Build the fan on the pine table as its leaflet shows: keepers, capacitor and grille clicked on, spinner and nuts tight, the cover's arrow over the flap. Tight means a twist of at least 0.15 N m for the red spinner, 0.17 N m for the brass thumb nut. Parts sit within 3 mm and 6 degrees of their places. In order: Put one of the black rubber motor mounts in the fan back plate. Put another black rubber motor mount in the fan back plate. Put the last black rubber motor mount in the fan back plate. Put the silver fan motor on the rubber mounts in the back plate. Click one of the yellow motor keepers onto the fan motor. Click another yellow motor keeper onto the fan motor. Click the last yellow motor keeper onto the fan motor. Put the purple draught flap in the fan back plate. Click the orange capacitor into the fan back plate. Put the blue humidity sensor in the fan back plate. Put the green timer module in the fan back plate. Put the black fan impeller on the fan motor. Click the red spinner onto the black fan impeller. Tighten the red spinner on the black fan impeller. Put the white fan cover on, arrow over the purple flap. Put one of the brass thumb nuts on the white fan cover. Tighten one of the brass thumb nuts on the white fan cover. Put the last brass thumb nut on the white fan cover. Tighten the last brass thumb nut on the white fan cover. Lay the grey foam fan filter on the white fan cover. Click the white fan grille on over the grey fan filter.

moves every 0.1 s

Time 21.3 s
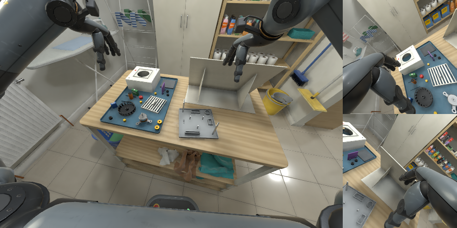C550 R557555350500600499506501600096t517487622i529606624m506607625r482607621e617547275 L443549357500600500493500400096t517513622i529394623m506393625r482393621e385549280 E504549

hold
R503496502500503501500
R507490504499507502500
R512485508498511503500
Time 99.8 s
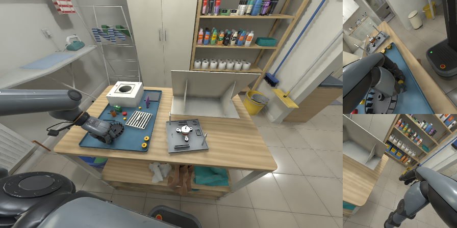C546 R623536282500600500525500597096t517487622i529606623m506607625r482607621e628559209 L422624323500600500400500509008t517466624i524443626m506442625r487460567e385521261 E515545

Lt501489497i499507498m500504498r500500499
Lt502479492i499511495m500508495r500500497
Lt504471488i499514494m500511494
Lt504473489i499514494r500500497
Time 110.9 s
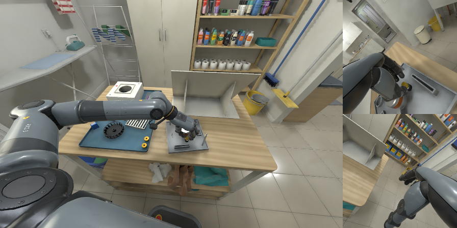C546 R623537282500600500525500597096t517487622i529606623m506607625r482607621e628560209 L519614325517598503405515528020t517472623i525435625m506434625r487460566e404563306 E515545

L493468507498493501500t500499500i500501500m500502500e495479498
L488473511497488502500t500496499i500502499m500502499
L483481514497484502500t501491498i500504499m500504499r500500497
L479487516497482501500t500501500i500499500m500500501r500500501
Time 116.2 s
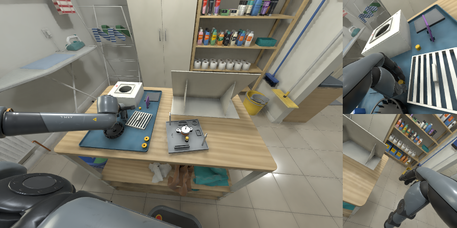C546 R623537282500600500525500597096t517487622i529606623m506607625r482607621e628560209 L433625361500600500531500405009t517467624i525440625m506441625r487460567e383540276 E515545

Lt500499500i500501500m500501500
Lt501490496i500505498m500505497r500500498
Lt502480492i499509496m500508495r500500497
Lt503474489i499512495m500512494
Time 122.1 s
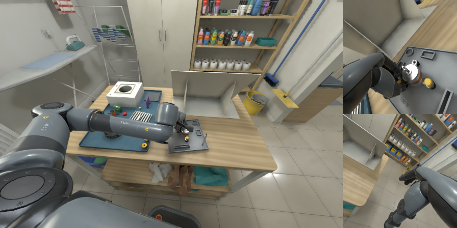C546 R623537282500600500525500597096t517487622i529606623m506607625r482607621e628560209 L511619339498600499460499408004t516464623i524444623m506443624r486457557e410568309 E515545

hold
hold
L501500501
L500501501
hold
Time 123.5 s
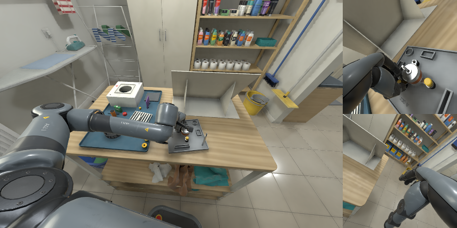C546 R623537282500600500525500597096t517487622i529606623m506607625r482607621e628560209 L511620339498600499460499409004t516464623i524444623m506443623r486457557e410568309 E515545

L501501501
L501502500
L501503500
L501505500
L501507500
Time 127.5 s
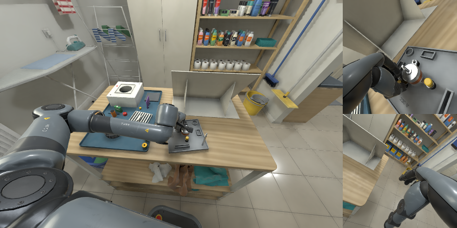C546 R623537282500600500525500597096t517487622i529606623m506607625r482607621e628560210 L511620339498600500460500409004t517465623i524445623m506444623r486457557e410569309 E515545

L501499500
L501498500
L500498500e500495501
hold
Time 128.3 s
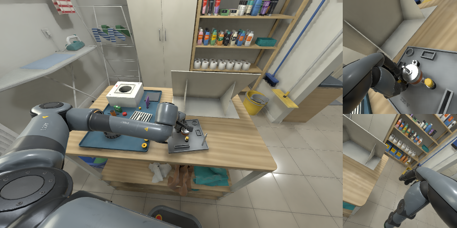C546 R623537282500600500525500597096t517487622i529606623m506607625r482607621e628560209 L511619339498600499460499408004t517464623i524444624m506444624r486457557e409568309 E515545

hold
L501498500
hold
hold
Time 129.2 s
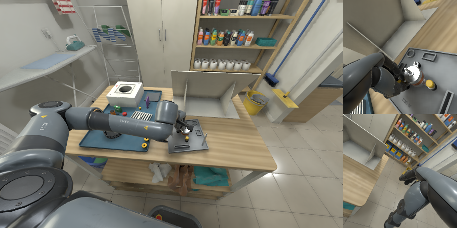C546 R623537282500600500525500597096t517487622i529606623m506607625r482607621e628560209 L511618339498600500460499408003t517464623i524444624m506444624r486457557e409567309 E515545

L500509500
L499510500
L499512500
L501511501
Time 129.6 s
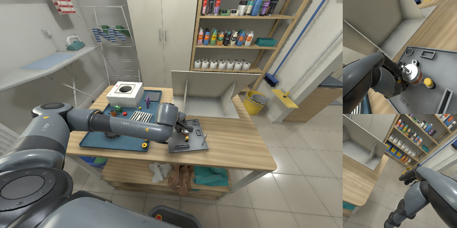C546 R623537282500600500525500597096t517487622i529606623m506607625r482607621e628560210 L511620339498600500460499409003t517464623i524444624m506444624r486457557e410569310 E515545

hold
L500507500
hold
hold
L500504500
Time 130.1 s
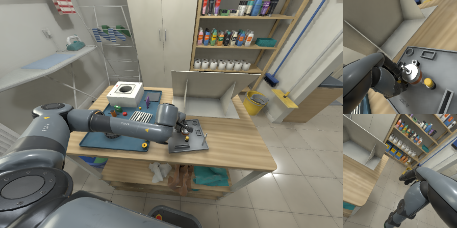C546 R623537282500600500525500597096t517487622i529606623m506607625r482607621e628560210 L511620339498600500460500409003t517465623i524445623m506445623r486457557e410569310 E515545

L500500500
L501498500
L501497500
L501496500
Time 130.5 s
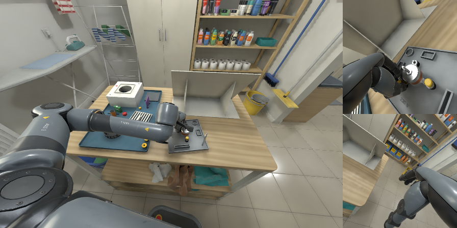C546 R623537282500600500525500597096t517487622i529606623m506607625r482607621e628560209 L511620339498600499460499408003t517464623i524445624m506444624r486457557e410568309 E515545

hold
L500499500
hold
Lt503474489i499511495m500513493
L500502500t504473488i499512495m500514492
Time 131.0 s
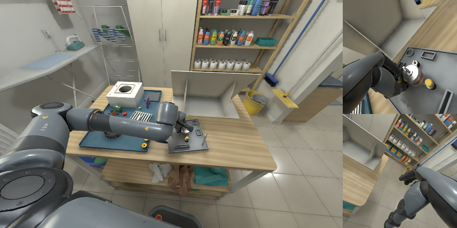C546 R623537282500600500525500597096t517487622i529606623m506607625r482607621e628560209 L511619339498600499460499408003t517464623i524445624m506444624r486457557e409568309 E515545

L500503500t503479491i499509496m500511494
Lt501493498i500503499m500504498
Lt499501500i500499500m500499500
Lt499502500i500499500m500498500
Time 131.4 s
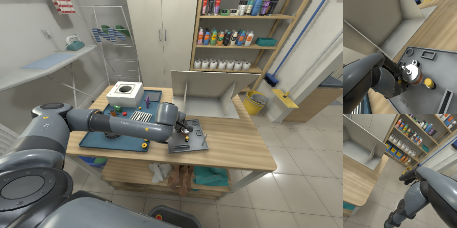C546 R623537282500600500525500597096t517487622i529606623m506607625r482607621e628560209 L511620339498600499460499409006t517466624i524443624m506443624r486457557e409568309 E515545

Lt499502500i500498500m500498500
Lt500502500i500498500m500498500
Lt500504500i500495500m500495500r500501501
Li501494501m500494501r500501505
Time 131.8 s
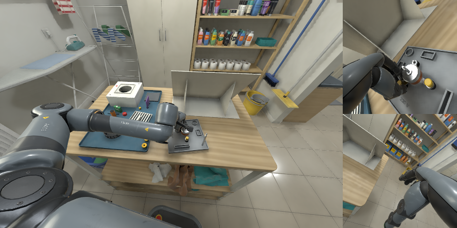C546 R623537282500600500525500597096t517487622i529606623m506607625r482607621e628560209 L511620339498600499460499409011t517469624i525441624m506440624r486457557e409568309 E515545

Lr500501505
Lr500501505
Lr500501505
L500498500r500501505
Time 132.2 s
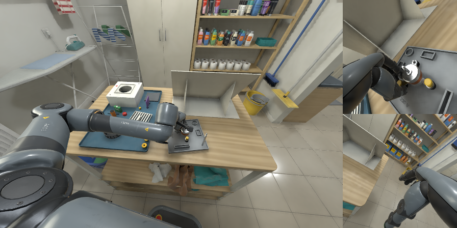C546 R623537282500600500525500597096t517487622i529606623m506607625r482607621e628560209 L511620339498600499460499408019t517471623i525436625m506436625r487459564e409568309 E515545

L500496500t500497500i500504500m500503500
L500496501t500495500i499506500m500505500
Lm500505500
L500500500t500496500i499506500m500505500
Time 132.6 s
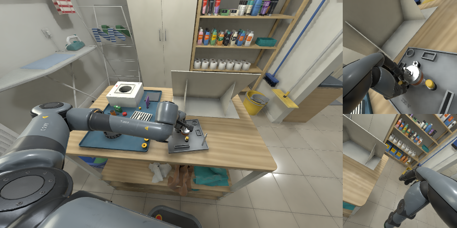C546 R623537282500600500525500597096t517487622i529606623m506607625r482607621e628560209 L511618339498600499460499408010t517467624i525441625m506440625r487460567e409568309 E515545

Lt500501500i499506500m500505500
Li499506500m500501500
Lt501493498i500504498m500503498
Lt502480493i499507496m500507496r500500498
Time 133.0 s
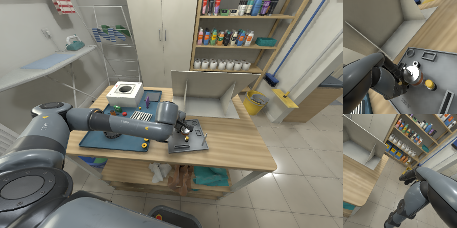C546 R623537282500600500525500597096t517487622i529606623m506607625r482607621e628560209 L511618339498600499460499408007t517468624i524445625m506443624r487460567e409568309 E515545

L500500499t503475491i499509495m500510495r500500497
Lt502478492
L500500500r500500497
Lr500500497
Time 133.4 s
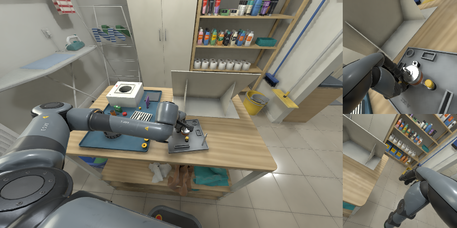C546 R623537282500600500525500597096t517487622i529606623m506607625r482607621e628560209 L511618339498600499460499408004t517465623i524446624m506442624r487460564e410568309 E515545

hold
Lr500500497
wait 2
Lr500499497
hold
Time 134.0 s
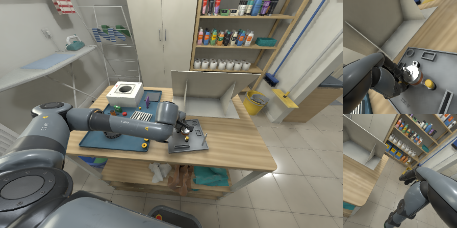C546 R623537282500600500525500597096t517487622i529606623m506607625r482607621e628560209 L511619339498600499460499408004t517465623i524446624m506442624r487459559e410568309 E515545

hold
hold
L499503501r500499499
L499505501
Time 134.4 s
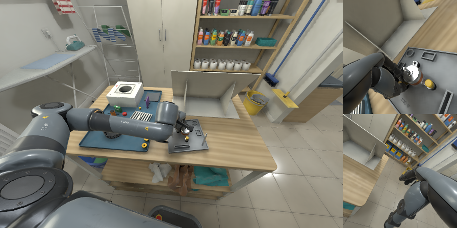C546 R623537282500600500525500597096t517487622i529606623m506607625r482607621e628560209 L511619339498600499460499409004t517465623i524446624m506442624r487458557e409568309 E515545

R500500500 L499507501t502479492m500511495
R500500501 L499509501t502476490i499511496m500512494
Lt503473488i499512495m500514493
L499507501499499501500t503471487i499512495
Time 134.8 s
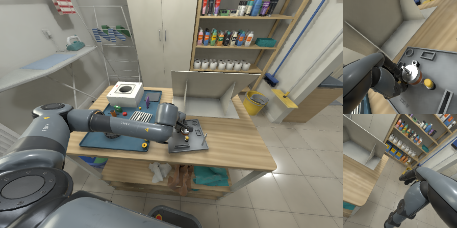C546 R623537282500600500525500597096t517487622i529606623m506607625r482607621e628560210 L511620339499600500459500409003t517465623i524447624m506443624r486458556e410569310 E515545

Lm500514493
hold
hold
L499504501
L499500501
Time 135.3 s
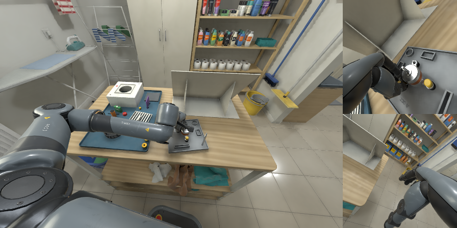C546 R623537282500600500525500597096t517487622i529606623m506607625r482607621e628560210 L511620339498600500460499408003t518464623i524447624m506442624r486458556e410569310 E515545

L500498501
L500497501
hold
Lt501473488m500515492
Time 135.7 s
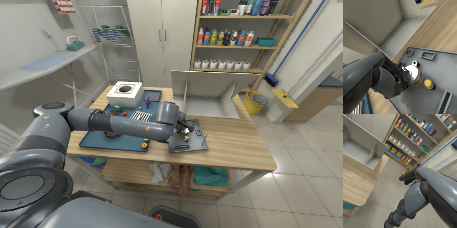C546 R623537282500600500525500597096t517487622i529606623m506607625r482607621e628560209 L511619339498600499460498408003t517464623i524447624m506442624r486458556e410569310 E515545

L500498501
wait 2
L499499501
L499500501t501479491i499508496m500512494
Lt500493498i500503499m500504498
Lt500501500i500499500m500499500
Lt500501500i500499500
Lt500501500i500499500m500498500
Lt500501500i500498500m500497500
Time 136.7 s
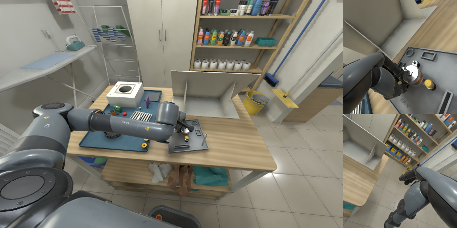C546 R623537282500600500525500597096t517487622i529606623m506607625r482607621e628560209 L511619339498600499460498408008t517467623i524445624m506441625r486458556e410569309 E515545

Lt500505500i501493500m500494500r500501502
Lt500506500i501490500m500494500r500501505
Li501491500m500497500r500500506
Lt500501500i500496500r500501505
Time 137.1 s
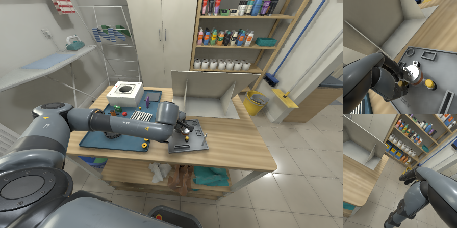C546 R623537282500600500525500597096t517487622i529606623m506607625r482607621e628560209 L511619339498600499460498408021t517472623i525436624m506435625r487459560e410569309 E515545

L501498499r500501505
L501487499r500501504e499492502
L500475500e499485503
L498466500500497500500r500500502e500481504
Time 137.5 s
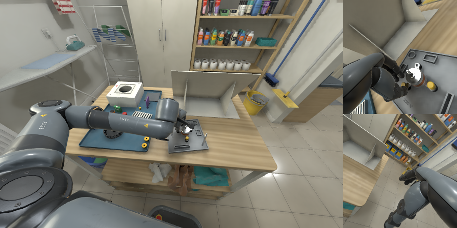C546 R623537282500600500525500597096t517487622i529606623m506607625r482607621e628560209 L511614339498600499460498408020t517472623i525435624m506435624r487459566e410565310 E515545

L495462500500492500500
L491466501500487500500
L488474503500483500500
L487482504501481500500
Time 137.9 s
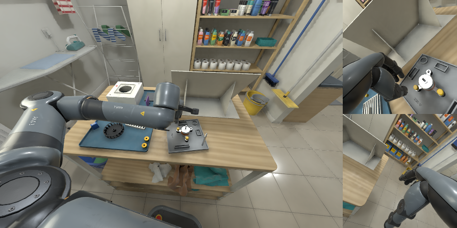C546 R623537282500600500525500597096t517487622i529606623m506607625r482607621e628560209 L508600339498600499474499403020t517472623i525435624m506435624r487460567e410559312 E515545

L487487504501481500500
L487490504500481500500
L486491505500481501500
L486493506500481501500
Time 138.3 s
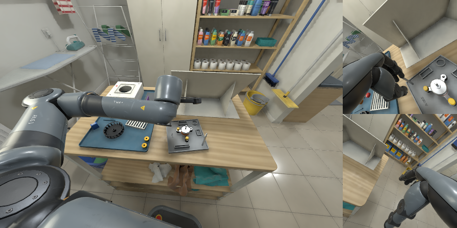C546 R623537282500600500525500597096t517487622i529606623m506607625r482607621e628560209 L502595341499600499503499400020t517472623i525435624m506435624r487460567e412558313 E515545

L486495506500481500500e505495503
L486496507500482500500e502487502
L485496507500482501500e501479502
Re500501500 L485497507500481501500e501475501
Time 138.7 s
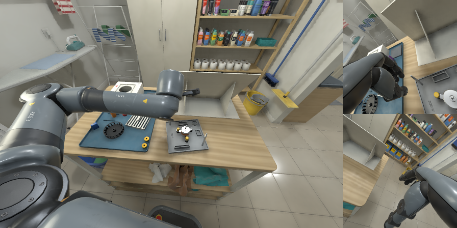C546 R623537282500600500525500597096t517487622i529606623m506607625r482607621e628560209 L496593344499600499531500405020t517472623i525435624m506435624r487460567e413553313 E515545

L485497508501481500500e501476500
L485497509501481500500e500476499
L485498508500481500500e502476499
L485499509500481500500e503479499
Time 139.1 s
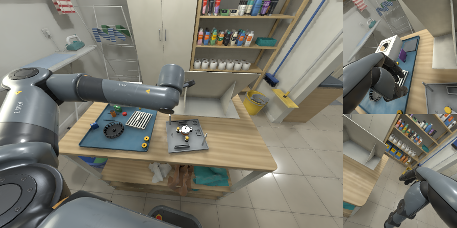C546 R623537282500600500525500597096t517487622i529606623m506607625r482607621e628559209 L489591348499600500557501418020t517472623i525435624m506435624r487460567e413542313 E515545

L486499510500482500500e504480499
L485500510500482500500e506481499
L485500510500481500500e504480498
L485500511500481500500e505481498
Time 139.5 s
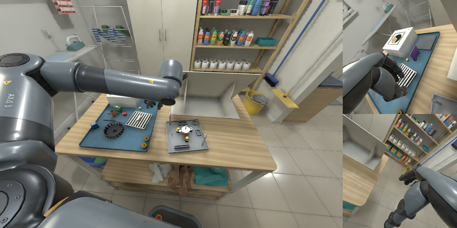C546 R623537282500600500525500597096t517487622i529606623m506607625r482607621e628560209 L481592353499600500581501441020t517472623i525435624m506435624r487460567e415534313 E515545

L485500511500481500500e508483499
L485501512500481500500e508483499
L485502512500482500500e509483499
L486502513500482500500e510484499
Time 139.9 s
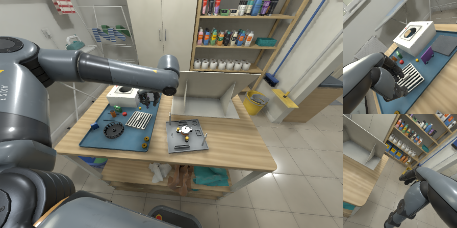C546 R623537282500600500525500597096t517487622i529606623m506607625r482607621e628560209 L475592358499600500594501466020t517472623i525435624m506435624r487460567e418526312 E515545

L486502513500481500500e512485500
L485502514500481500500e512486500
L485503515500482500500e513488501
L485503515500482500500e515489501
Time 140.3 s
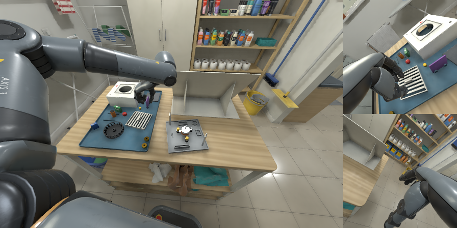C546 R623537282500600500525500597096t517487622i529606623m506607625r482607621e628560209 L468593364500600500600500495020t517472623i525435624m506435624r487460567e423520312 E515545

L485504515500481500500e517490502
L485504516500481500500e514498505
L486505518500481500500e512505507
L486507518500482500500e515504507
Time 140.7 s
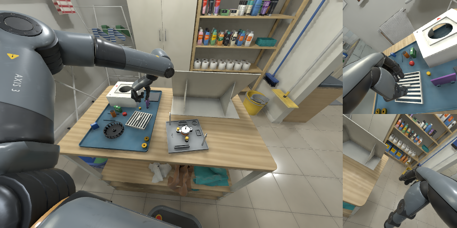C546 R623537282500600500525500597096t517487622i529606623m506607625r482607621e628560209 L461595372500600500597500524020t517472623i525435624m506435624r487460567e429519314 E515545

L485508518500482500500e517505508
L485509519500481500500
L487512520500481500500
L488517521501482500500
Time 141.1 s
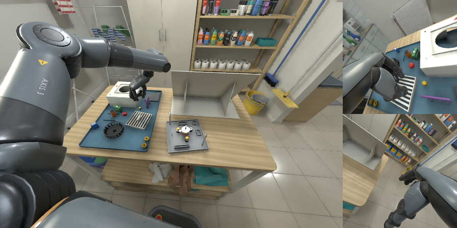C546 R623537282500600500525500597096t517487622i529606623m506607625r482607621e628560209 L455599380500600499586500550020t517472623i525435624m506435624r487460567e436524318 E515545

L489521520501484500500
L493522513500489500500
L496520507500495500500
L498512502
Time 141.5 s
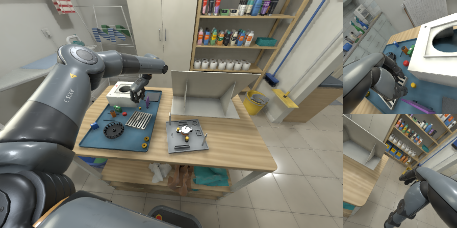C546 R623537282500600500525500597096t517487622i529606623m506607625r482607621e628560209 L452607386500600499577500564020t517472623i525435624m506435624r487460567e442534322 E515545

L500503500
hold
hold
L496508501
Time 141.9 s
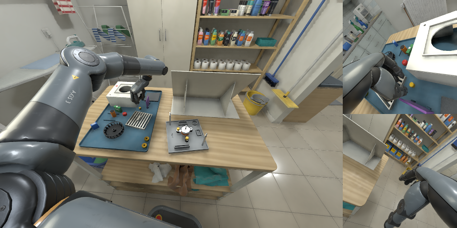C546 R623537282500600500525500597096t517487622i529606623m506607625r482607621e628560209 L452609386500600500576500564020t517472623i525435624m506435624r487460567e442535322 E515545

L493516500
L493520499500499500500
L495520500
L498519500
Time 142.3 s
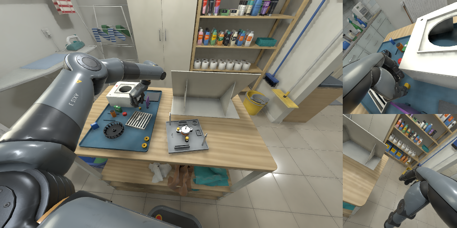C546 R623537282500600500525500597096t517487622i529606623m506607625r482607621e628560209 L450617386500600500576500565020t517472623i525435624m506435624r487460567e442539323 E515545

L500516500
L501513500
L501509500
hold
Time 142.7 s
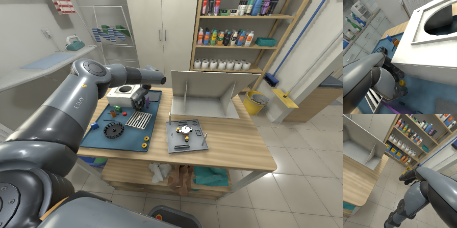C546 R623537282500600500525500597096t517487622i529606623m506607625r482607621e628560209 L450623386500600500576500565020t517472623i525435624m506435624r487460567e443543323 E515545

hold
L500500500t500498500i500501500m500503500
Lt500496500i500503500m500505500
Lm500505500
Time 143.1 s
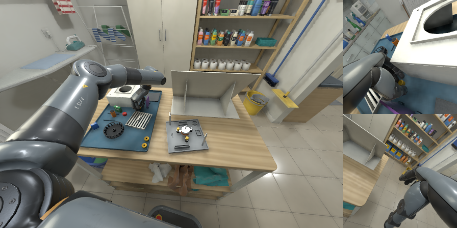C546 R623537282500600500525500597096t517487622i529606623m506607625r482607621e628560209 L450623386500600500576500565016t517469623i525437624m506438625r487460567e443543323 E515545

Lt500496500i500503500m500505500
Lt500496500i500503500m500505500
L499500499i500503500m500505500
Lt499499500i500503500m500505500
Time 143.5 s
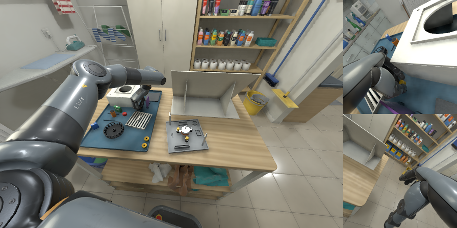C546 R623537282500600500525500597096t517487622i529606623m506607625r482607621e628560209 L450623386500600500576500565009t517467624i525440624m506443625r487460567e443543323 E515545

Lt499501500i500504501m500500499
Li500504500m500499499
Lt500498499i500499500m500502499
L501500501t501486496i500504498m500508498r500500499
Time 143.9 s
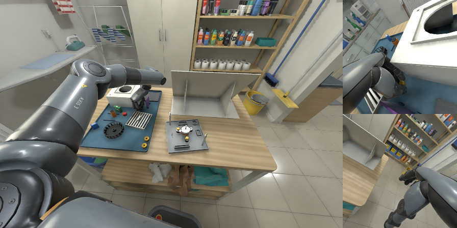C546 R623537282500600500525500597096t517487622i529606623m506607625r482607621e628560209 L449623386500600500576500565009t517468624i525441625m506444625r487460567e443543323 E515545

Lt503477492i499508496m500512495r500500497
L500500500t503477492i499510496m500511495
Lt502479492i499510496m500511494r500500497
Lr500500497
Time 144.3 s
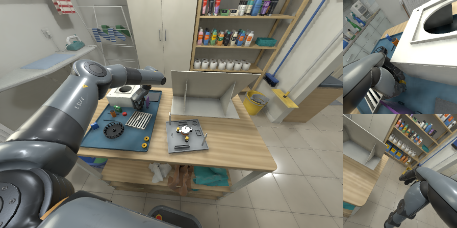C546 R623537282500600500525500597096t517487622i529606623m506607625r482607621e628560209 L450623386500600500576500565004t517464623i525442624m506445625r487459563e443543323 E515545

Lr500500497
L499500500t502481493r500500497
L499498500e501496499
L499489500r500500497e500490498
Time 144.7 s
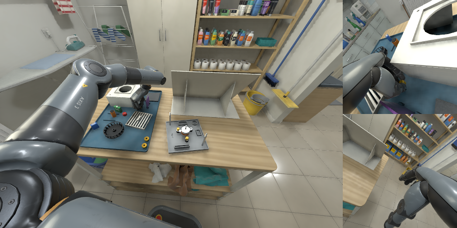C546 R623537282500600500525500597096t517487622i529606623m506607625r482607621e628560209 L449623386500600500576500565004t517464623i525442624m506445624r487459560e443542323 E515545

L500479499
L502469495500503500500
L504462490500506500500r500499498
L508462481500511500500t502479492i499511496m500511494
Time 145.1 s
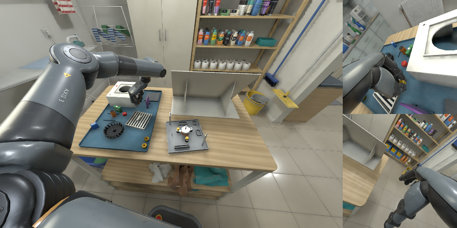C546 R623537282500600500525500597096t517487622i529606623m506607625r482607621e628560209 L451608383500600500580500560004t517464623i525442624m506445624r487459557e439533321 E515545

L512466473500516500500t503476490i499513495m500513493
L516473470500519500500t503474488i499514494m500514492r500498499e481467483
L519480471500519500500t503472488i499515494m500515492
L520486472499519501500t503473488
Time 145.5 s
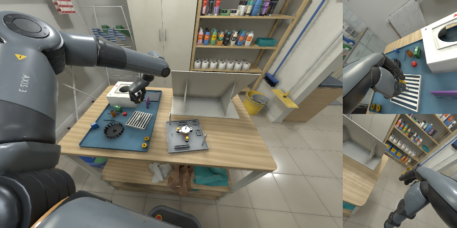C546 R623537282500600500525500597096t517487622i529606623m506607625r482607621e628560210 L458598371500600501594500535004t517464623i525442624m506446624r486457556e430519314 E515545

L521490474499519501500
R500500500 L522492475499519500500
L522493476500518500500
R499500500 L524493477500518500500
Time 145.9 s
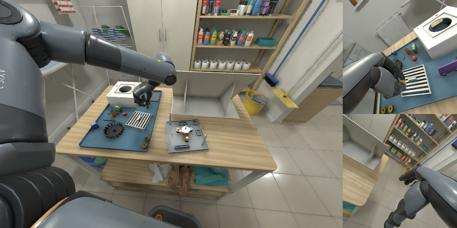C546 R623537282500600500525500597096t517487622i529606623m506607625r482607621e628560209 L468594360499600501600501507003t517463623i525441624m506448624r486457556e427513310 E515545

L526495478499519500500
L527496480500519500500e507491497
R501500500 L528497481500519499500t503481490m500508496e508491497
L528497483500519499500t503481491
